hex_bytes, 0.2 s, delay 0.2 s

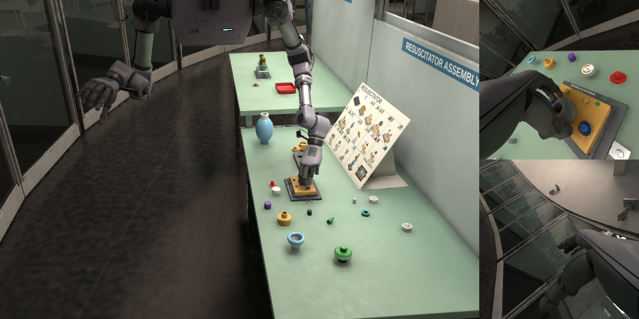R -429 444 1192, -27 65 -70, 16 -69 -70, 96, tips 15 -12 123, 26 105 124, 5 106 125, -16 106 122, -40 102 103. L 250 861 1514, 0 100 0, 41 0 91, 60, tips 15 -9 124, 24 -85 126, 5 -84 125, -11 -40 66, -27 -38 59. Base. Camera 916, -1 45 89, 100 2 0

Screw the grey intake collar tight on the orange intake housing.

80080080080080080000080080080080080080080080080080080080080080080080D80180D8008008007648007C18008068358008008447FA800800800800800800800800800
